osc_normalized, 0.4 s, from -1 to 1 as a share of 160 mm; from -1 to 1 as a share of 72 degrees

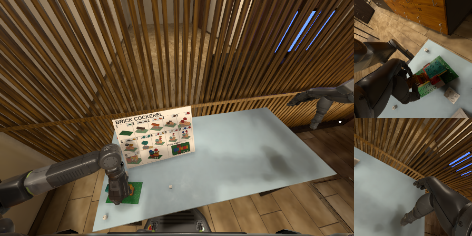R 394 -470 393, 0 0 -100, 100 0 0, 96, tips 15 -12 123, 21 106 124, 4 106 125, -13 107 122, -28 104 102. L 212 237 89, 23 -10 -97, 97 -3 23, 16, tips 17 -25 107, 17 -67 108, 6 -45 63, -10 -43 55, -22 -42 51. Base. Head 0 46. Camera 78 -1 706, 69 0 -73, 0 -100 0

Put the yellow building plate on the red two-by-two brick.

[0.000, 0.000, 0.000, 0.000, 0.000, 0.000, -1.00, 0.000, 0.000, 0.000, 0.000, 0.000, 0.000, 0.000, 0.000, 0.000, 0.000, 0.000, 0.000, 0.000, 0.000, 0.000, 0.006, -0.030, -0.004, 0.000, 0.000, 0.000, 0.98, 0.000, 0.000, 0.000, 0.000, 0.000, 0.000, 0.000, 0.000, 0.000, 0.000, 0.000, 0.000, 0.000, 0.000, 0.000, 0.000, 0.000, 0.000, 0.000, 0.000]
